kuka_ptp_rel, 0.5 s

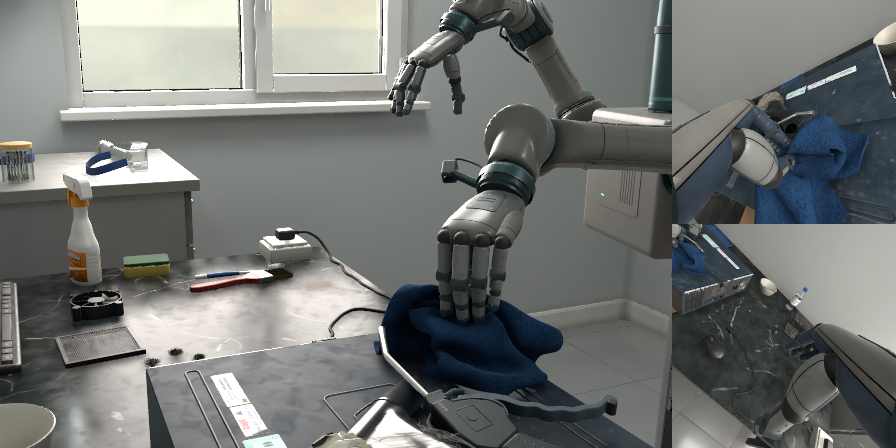R joints 157 26 58 97 104 73 -161, 493 0 376, 0 0 -100, 94 35 0, 93, tips 15 -10 122, 21 103 119, 4 105 123, -13 105 119, -28 101 98. L joints 131 71 54 91 -99 -85 95, 608 504 201, 15 15 -98, -66 -72 -21, 2, tips 13 -38 120, 22 -55 121, 2 -54 125, -13 -49 120, -28 -50 106. Torso joints 673. Camera 855 1217 469, -15 -96 -23, -99 16 0

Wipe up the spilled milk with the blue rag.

R: PTP_REL {A1 -0.21, A2 -0.31, A3 0.02, A4 -0.35, A5 0.04, A6 0.02, A7 -0.08}
L: PTP_REL {A1 -5.63, A2 0.83, A3 -0.71, A4 0.73, A5 -5.53, A6 4.51, A7 3.56}
L: GRIP(0.0)
